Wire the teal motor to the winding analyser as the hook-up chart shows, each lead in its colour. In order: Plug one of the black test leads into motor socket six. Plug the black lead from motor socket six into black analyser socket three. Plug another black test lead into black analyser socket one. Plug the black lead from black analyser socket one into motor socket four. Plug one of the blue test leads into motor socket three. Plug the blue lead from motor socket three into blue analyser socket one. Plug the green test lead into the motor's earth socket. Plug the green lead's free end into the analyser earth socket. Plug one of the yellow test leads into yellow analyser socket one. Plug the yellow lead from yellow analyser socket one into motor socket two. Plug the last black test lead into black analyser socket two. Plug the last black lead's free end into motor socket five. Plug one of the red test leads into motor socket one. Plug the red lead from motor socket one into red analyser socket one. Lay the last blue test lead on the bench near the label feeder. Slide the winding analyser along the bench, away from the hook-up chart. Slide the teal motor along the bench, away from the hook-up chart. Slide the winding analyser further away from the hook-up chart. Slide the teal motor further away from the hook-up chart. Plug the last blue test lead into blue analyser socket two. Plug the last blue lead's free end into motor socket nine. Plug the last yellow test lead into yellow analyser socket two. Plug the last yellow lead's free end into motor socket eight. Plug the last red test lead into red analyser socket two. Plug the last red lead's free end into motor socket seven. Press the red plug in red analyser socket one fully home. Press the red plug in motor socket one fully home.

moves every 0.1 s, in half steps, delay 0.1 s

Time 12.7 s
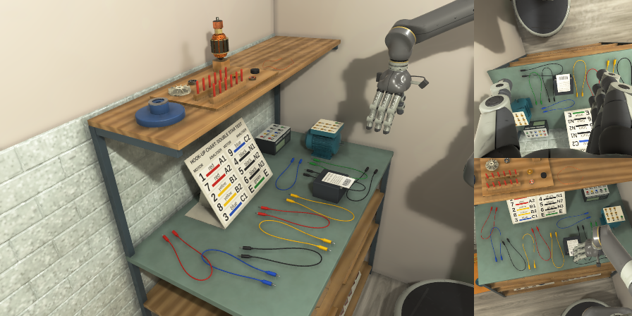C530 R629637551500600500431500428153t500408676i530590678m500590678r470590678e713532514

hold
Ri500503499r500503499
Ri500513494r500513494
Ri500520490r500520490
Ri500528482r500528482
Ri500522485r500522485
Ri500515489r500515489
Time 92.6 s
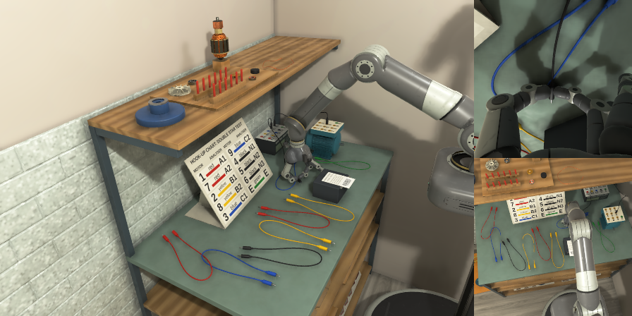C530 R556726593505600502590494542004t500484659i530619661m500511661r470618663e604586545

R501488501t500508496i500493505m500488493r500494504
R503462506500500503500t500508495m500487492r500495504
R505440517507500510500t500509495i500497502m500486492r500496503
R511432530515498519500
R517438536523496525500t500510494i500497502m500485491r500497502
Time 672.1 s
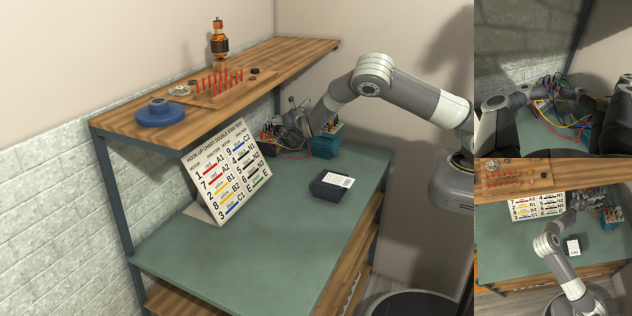C530 R549664635478528593595487527020t500477658i530622660m500521660r470625657e595577503

R582480506473522495500
R580490508476520495500
R576498509476518495500
R566504513479518495500
R560512515480516496500
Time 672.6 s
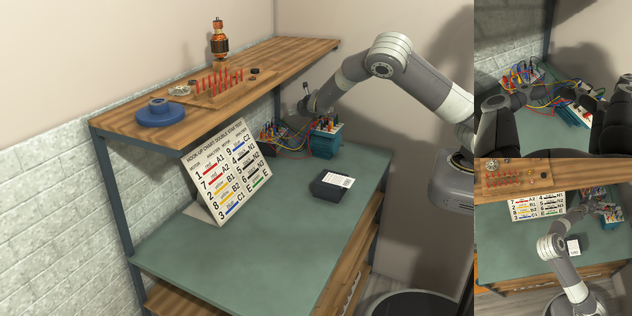C530 R571661637496550587598487512020t500477658i530622660m500521660r470625657e604565505

R552516521483514496500
R540518523486510497500
R530520521490508498500
R522516518493506498500
R512510510
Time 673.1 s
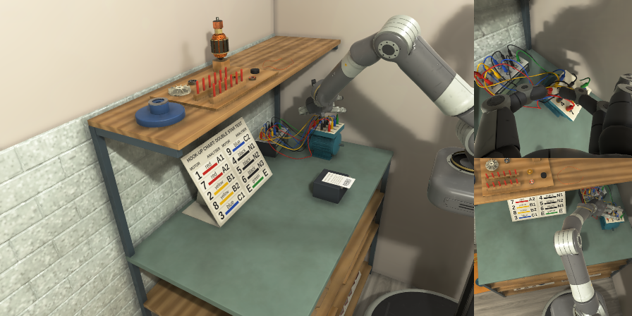C530 R582666642506560580599485504020t500477658i530622660m500521660r470625657e611561519

hold
hold
hold
R497516508t500502499i500503497m500498499
R496532517t500506497i500500499m500491496r500495504
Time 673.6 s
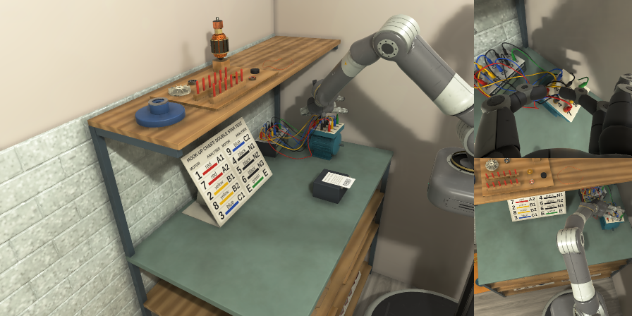C530 R583667643507561579599485503020t500477658i530622660m500520660r470625657e610562520

R496538520t500502499i500503497m500497499r500500501
R498536518t500507497i500501499m500490496r500495504
R500532511t500501500i500505495m500500501r500502499
R501528507t500505498i500502498m500493497r500496504
R498516504t500498502i500505496m500505504r500503497
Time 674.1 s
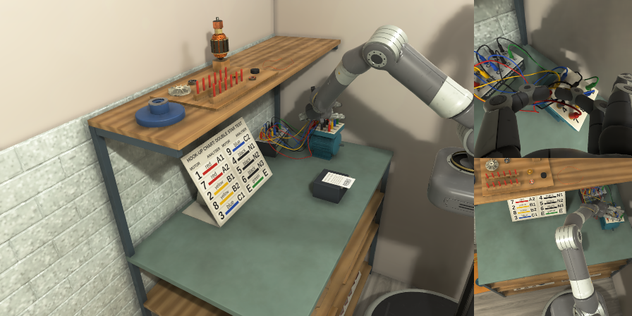C530 R583676647507561579599485503006t500483656i530619662m500512657r470622659e605569523

Rm500505503r500502498
Ri500505496
Rt500498501i500505496r500505496
Rt500505500i500503497m500496500r500503497
Rt500506500
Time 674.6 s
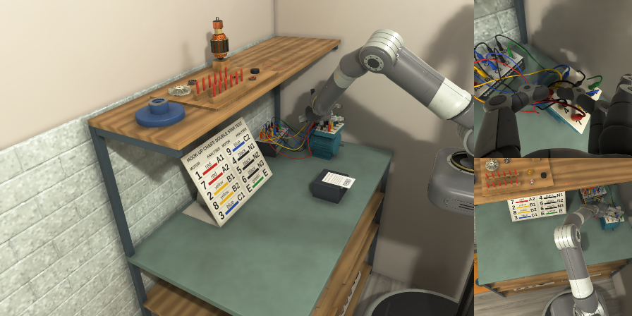C530 R583678648507561579599485503013t500481658i530623659m500517660r470622659e603571523

Rr500501499
Rt500504500m500495500
Rt500504500
Rm500496500
Rt500504500m500495500
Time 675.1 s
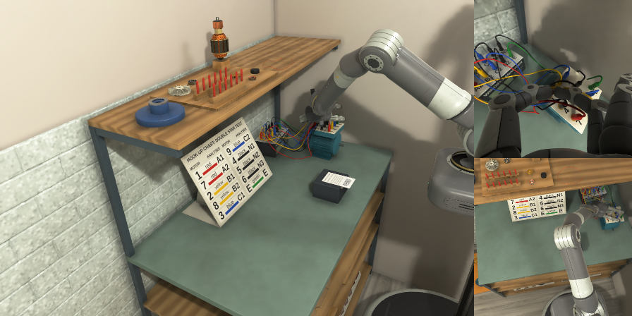C530 R583678648507561579599485503000t500488658i530621660m500510660r470625657e603571523

Rt500504500m500495500
Rt500504500m500495500
R501504501t500505499m500494499
R503510503t500506499
R500518503t500503497i500503497m500494496r500499501
R501526501t500508494i500500499m500486491r500495504
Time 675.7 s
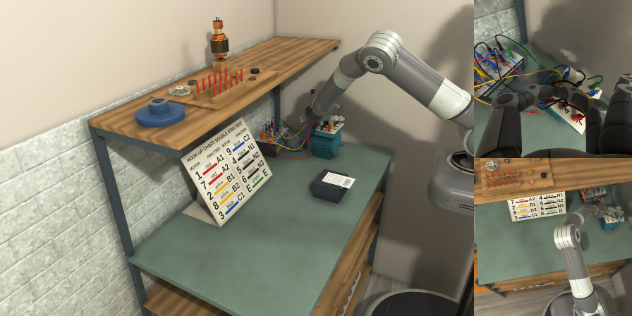C530 R583679648507561579599485503000t500490659i530621660m500509662r470625657e602572523

R501528499t500508494i500498502m500484490r500493506
R501530499t500506497i500498502m500489494r500493506
R501532499t500504499m500491497r500493505
R502532496t500505499m500491497r500496503
R500532497t500505498m500490496
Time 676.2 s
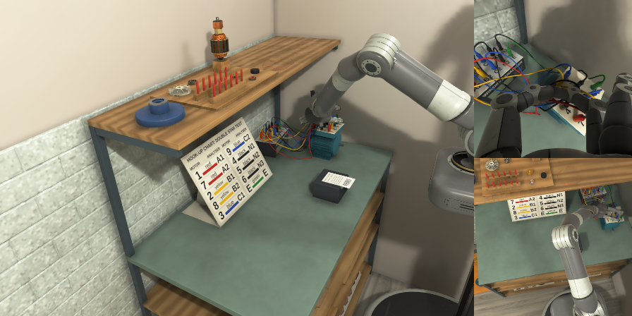C530 R582680648507560580599485503000t500491657i530618663m500508659r470617663e601574522

R500532497t500506498m500489496r500498501
R501532499m500488495
R506530500i500499500r500497502
R506522500t500507497i500499501m500487494
R503514500i500499501m500486494r500498502
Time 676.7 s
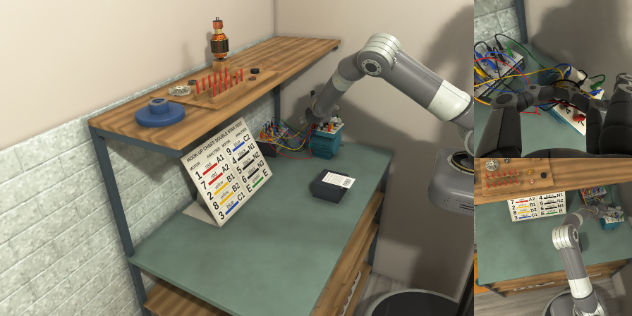C530 R583680648507560579599485503000t500491657i530617663m500508659r470612667e601573523

Rt500508497i500496503m500486494
Ri500498501m500485493r500498502
Rt500509496m500484492r500498501
R501514501i500498501r500499500
R501512501i500496503r500501499
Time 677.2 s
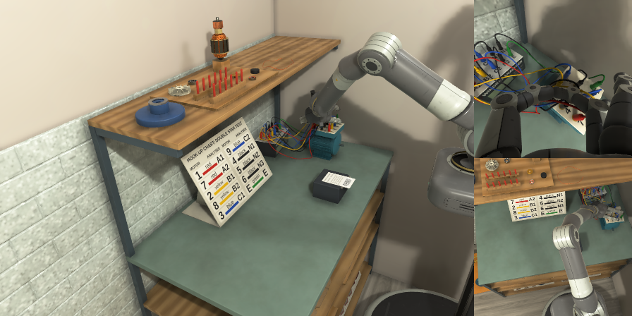C530 R583680648507561579599485503000t500490657i530615665m500508660r470609669e602573523

R501506501t500504497i500499501m500490494r500505497
R501500501t500494500i500507495m500503499r500511492
R501494501t500487502i500512490m500512500r500513490
R501492499t500487503m500513501
R500490500t500488501
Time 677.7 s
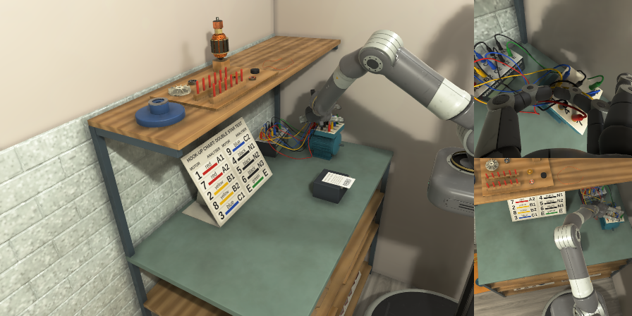C530 R583678648507561579599485503011t500482658i530622659m500516660r470623659e603571523

R500486500r500502498
R500478497t500498499
R500468492t500501500
R499460484r500502498
R499458479e523466481
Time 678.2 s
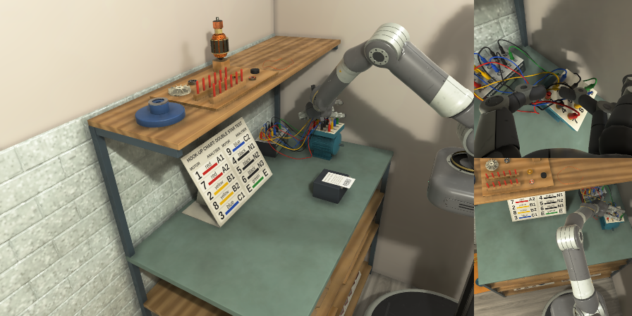C530 R583671646507561579599485503021t500476658i530624657m500520660r470622659e608565522

R501462472
R501470469
R501484477
hold
hold
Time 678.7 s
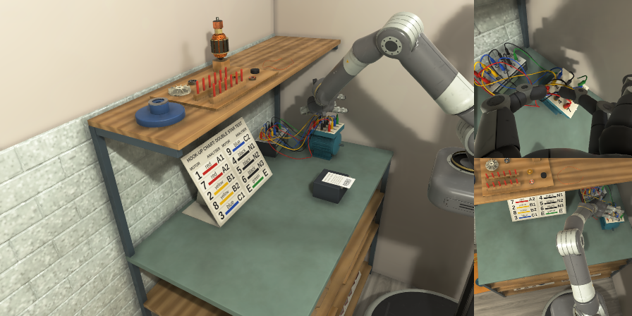C530 R583664640507561579599485503020t500477658i530624657m500520660r470622659e612559517

hold
R506498492504496502500
R513498482506494503500
R517498477506494503500
R518498478507494505500
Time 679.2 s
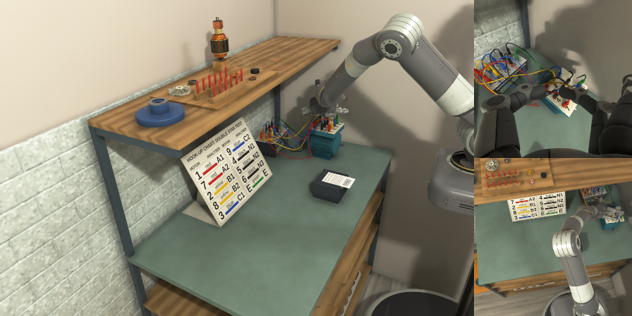C530 R585664637503558581599486506020t500477658i530624657m500520660r470622659e610560510

R519498480507494505500
R519498480507496502500
R516500482507496502500e506492489
R518502487506496503500e522478507
R515504484506494503500e537468523
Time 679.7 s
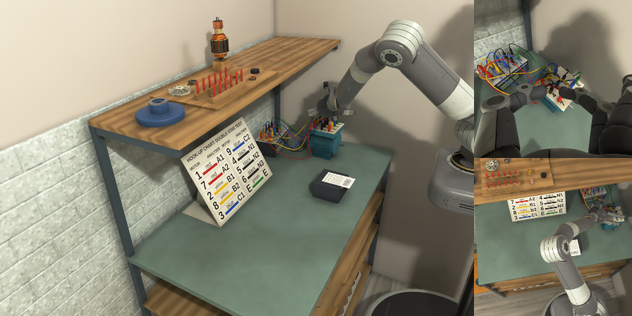C530 R590664632497554584599489511020t500477658i530624657m500520660r470622659e608560503

R521504478508492506500e552458539
R529508473512488508500e555460545
R532516473514486509500e538476544
R531524474515484511500e514498542
R529532481515484511500
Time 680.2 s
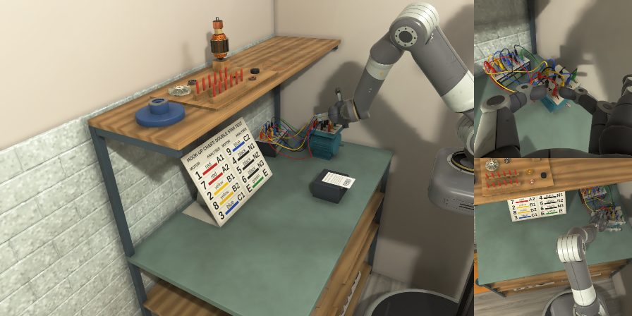C530 R597667625484543589598494521020t500477658i530624657m500520660r470622659e619553513

R530540489514486509500
R529544493514488509500
R526546495514488509500
R523544498511488509500
R520540501510488507500
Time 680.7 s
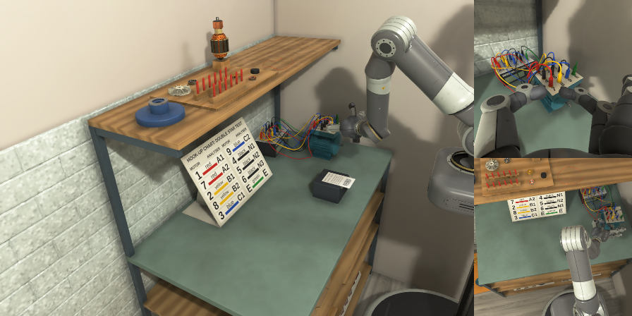C530 R604678623469530590595499532020t500477658i530624657m500520660r470622659e609566527

R518532502510490505500
R514526501508494503500
R507516499506496503500
R504506499501498501500
hold
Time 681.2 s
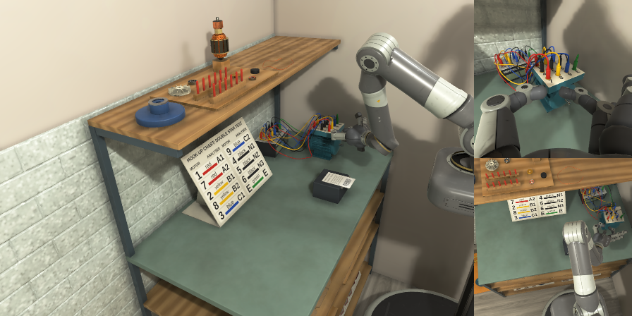C530 R607684623463524590593500538020t500477658i530624657m500520660r470622659e605576535

hold
R501498499493498495500t500498500m500503500
R502496496483498491500t500489501m500511500
R503492494476496489500t500487501m500512500
R503492492474494486500
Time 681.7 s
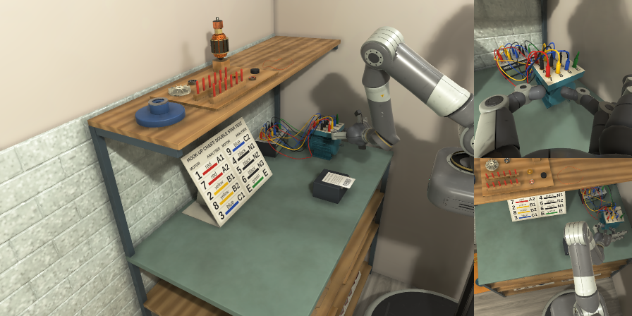C530 R607684623463533587592499539031t500472659i530624657m500526660r470622659e608571534

R506492492471494483500t500494500
R505492490468494483500
R506490486465494483500t500499499
R509488483464494481500
R511488482464494481500
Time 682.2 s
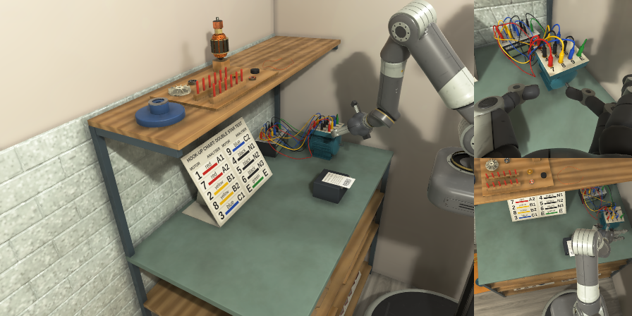C530 R609682619467564569589498545045t500464658i530624657m500533660r470622659e628550526

R511488479465494483500
R509490483474496486500
R506492489483496491500
R500496492489496494500
R502498490490498495500
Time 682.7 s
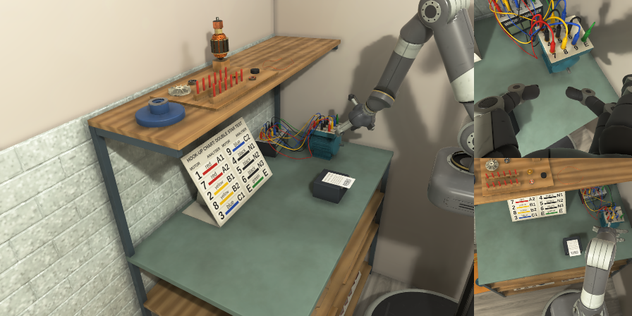C530 R611680614472580553587497549045t500464658i530624657m500533660r470622659e644542525

R503496492490500495500e527492503
R503496492490500495500e531492507
R502500490490498495500
R503498492490498495500
R506498492492498497500
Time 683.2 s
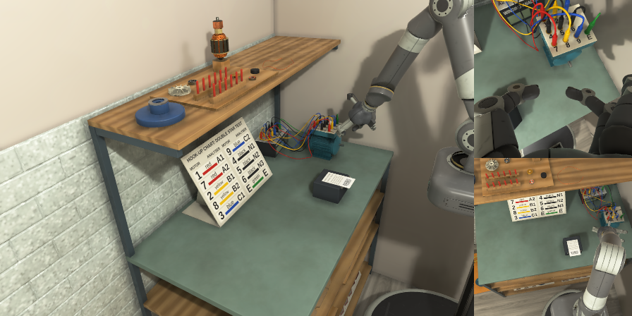C530 R612680612475585547586497550045t500464658i530624657m500533660r470622659e651540527

R505500490492498497500
R502504490492498497500
R502500493494498497500e544502522
R502494493494498497500e546500518
R504490496494500497500
